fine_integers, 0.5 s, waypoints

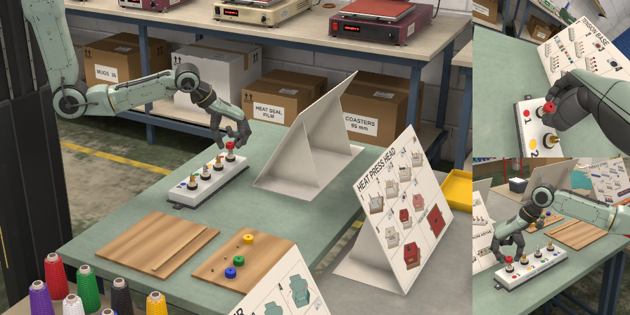R 451 336 98, 0 -1 -100, 65 76 0, 31, tips 19 32 149, 31 81 150, 8 81 150, -13 48 79. Base. Camera 1587 -1248 988, -52 74 -43, 82 57 -2
45139,33566,9811,10877,29402,-62,3059,1911,3160,14854,3100,8119,15004,798,8137,14956,-1336,4845,7944,0,0,0

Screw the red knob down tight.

45302,33543,9831,997,31379,-32,3078,1928,3117,14856,3088,8143,15024,799,8191,14974,-1334,4845,7955,10,-5,0
